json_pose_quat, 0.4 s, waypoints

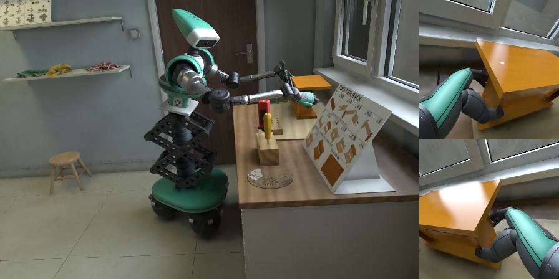R 715 -135 835, 0 80 -60, 100 2 3, 63, tips 22 9 124, 25 88 125, 7 87 125, -10 43 56, -22 42 51. L 708 142 835, 4 -79 -61, -100 -2 -4, 63, tips 23 -9 124, 25 -87 125, 7 -86 125, -11 -43 56, -22 -42 51. Base. Camera 519 -1814 1291, -19 92 -36, 98 17 -9
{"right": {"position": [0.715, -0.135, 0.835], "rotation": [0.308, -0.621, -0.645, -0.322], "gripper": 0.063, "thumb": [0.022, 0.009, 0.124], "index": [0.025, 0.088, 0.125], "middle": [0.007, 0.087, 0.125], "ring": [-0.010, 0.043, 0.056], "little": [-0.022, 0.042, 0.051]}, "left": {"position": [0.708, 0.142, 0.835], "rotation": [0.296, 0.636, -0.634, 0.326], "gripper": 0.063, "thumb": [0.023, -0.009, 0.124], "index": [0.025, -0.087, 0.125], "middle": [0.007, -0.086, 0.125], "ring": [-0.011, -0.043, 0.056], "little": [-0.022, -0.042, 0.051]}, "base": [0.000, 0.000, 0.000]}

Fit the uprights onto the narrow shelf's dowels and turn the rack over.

{"right": {"position": [0.715, -0.133, 0.843], "rotation": [0.309, -0.626, -0.644, -0.314], "gripper": 0.049, "thumb": [0.019, 0.052, 0.113], "index": [0.022, 0.066, 0.123], "middle": [0.005, 0.063, 0.120], "ring": [-0.011, 0.043, 0.056]}, "left": {"position": [0.707, 0.140, 0.843], "rotation": [0.296, 0.641, -0.633, 0.317], "gripper": 0.049, "thumb": [0.020, -0.054, 0.112], "index": [0.022, -0.061, 0.122], "middle": [0.005, -0.063, 0.120], "ring": [-0.011, -0.044, 0.056], "little": [-0.021, -0.041, 0.051]}}
